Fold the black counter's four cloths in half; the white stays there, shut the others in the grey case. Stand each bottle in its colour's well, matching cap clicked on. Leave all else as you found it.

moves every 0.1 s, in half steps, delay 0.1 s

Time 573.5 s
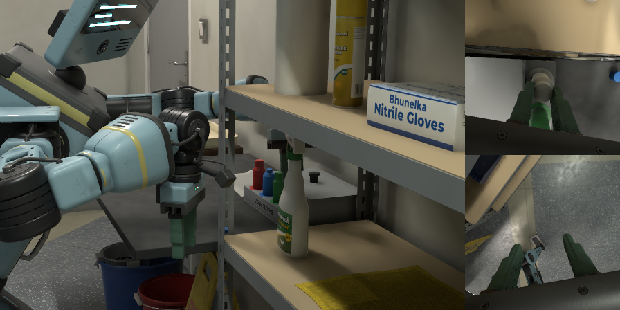C513 R479613553500600500476500403055e424575502 L537615681504597476402500481024e465576724

hold
L500502500
L500506500
L500508500
L500504500500500500516
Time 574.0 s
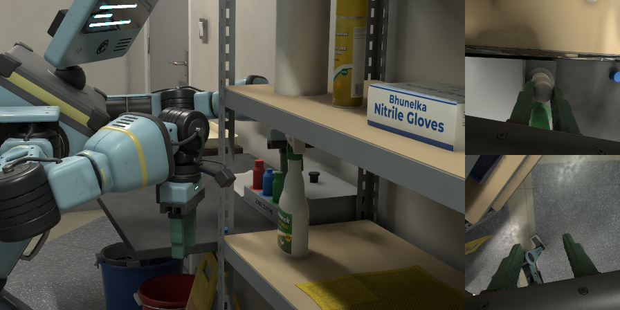C513 R479613553500600500476500403055e424575502 L537615681504597476402500481024e465576724

hold
hold
hold
hold
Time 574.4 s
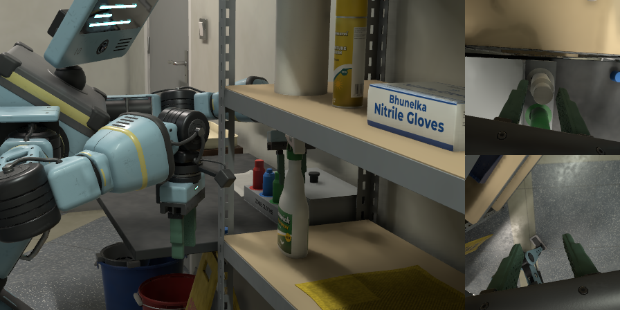C513 R479613553500600500476500403055e424575502 L537616681504597476402500481040e465576724

hold
L500488500
L500474500500500500504
L500468500
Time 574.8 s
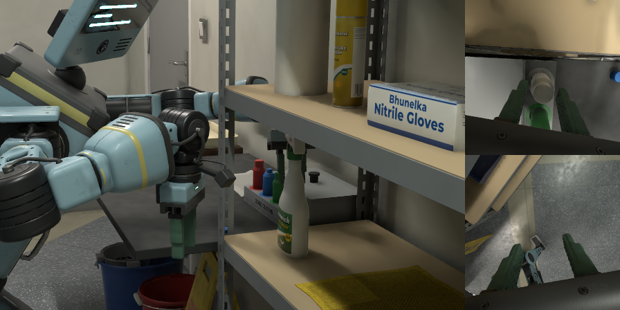C513 R479613553500600500476500403055e424575502 L537614681504597476402500481040e465575723

L500472500
L500480500
hold
hold
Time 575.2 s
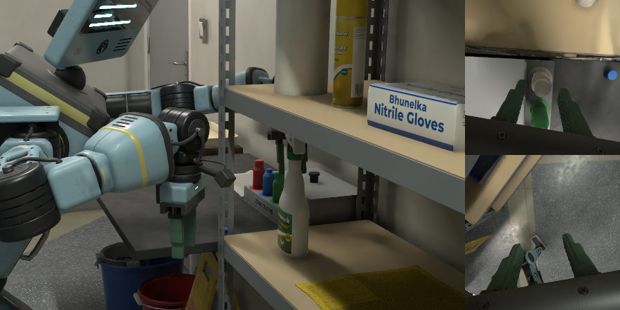C513 R479613553500600500476500403055e424575502 L537609681504597476402500482044e465572723

hold
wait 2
L475502497497502500500
L450504492494504499500
L440506492493506498500
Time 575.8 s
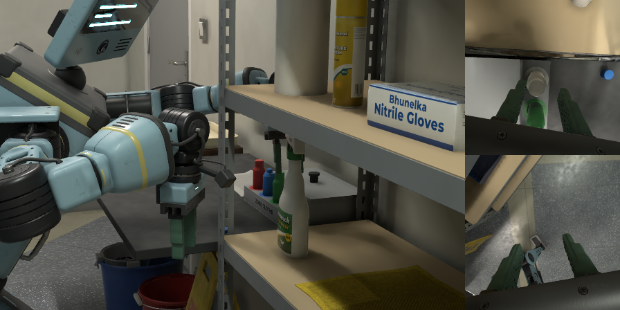C513 R479613553500600500476500403055e424575502 L532609680504597475401500483044e463575730

L439508487493506498503
L441510483494506499500
L443512479493508501500
L443518477493508501500
